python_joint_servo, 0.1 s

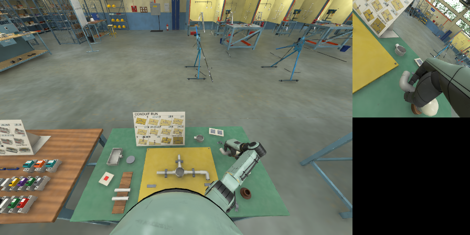R joints 51 30 67 34 -83 -68, 561 -394 70, 0 0 -100, 95 30 0, 10, tips 20 34 149, 21 74 150, 8 53 77, -13 50 68. Torso joints 780. Base. Head 0 45. Camera 111 0 891, 71 0 -71, 0 -100 0
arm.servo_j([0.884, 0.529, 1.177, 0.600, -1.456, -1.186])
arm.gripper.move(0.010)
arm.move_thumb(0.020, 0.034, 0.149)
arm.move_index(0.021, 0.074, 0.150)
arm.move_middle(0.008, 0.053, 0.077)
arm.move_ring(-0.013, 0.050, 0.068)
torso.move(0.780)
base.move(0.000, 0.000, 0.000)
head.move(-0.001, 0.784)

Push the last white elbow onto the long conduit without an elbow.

arm.servo_j([0.853, 0.440, 1.391, 0.548, -1.477, -0.986])
arm.gripper.move(0.000)
arm.move_thumb(0.021, 0.047, 0.145)
arm.move_index(0.023, 0.062, 0.147)
arm.move_middle(0.008, 0.053, 0.076)
arm.move_ring(-0.013, 0.051, 0.067)
